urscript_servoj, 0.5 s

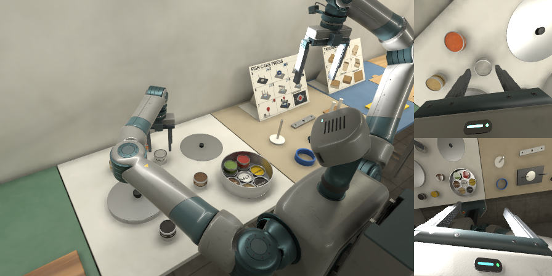R joints 163 46 -108 101 147 -115 81, 337 -278 474, 0 0 -100, -34 -94 0, 128. L joints 96 18 -89 68 94 -95 20, 731 106 76, 0 0 -100, -50 -87 0, 74. Torso joints 604. Camera -117 567 882, 60 -51 -61, -62 -78 5
servoj([2.8462, 0.7953, -1.8781, 1.7582, 2.5732, -2.0119, 1.4078]) # right
rq_move(0) # right
servoj([1.6776, 0.3144, -1.5486, 1.1783, 1.6386, -1.6584, 0.3430]) # left
rq_move(108) # left
set_torso([0.604])

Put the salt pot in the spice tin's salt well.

servoj([2.8467, 0.7945, -1.8778, 1.7562, 2.5737, -2.0134, 1.4075]) # right
servoj([1.6462, 0.3191, -1.5859, 1.1943, 1.6293, -1.6057, 0.3507]) # left
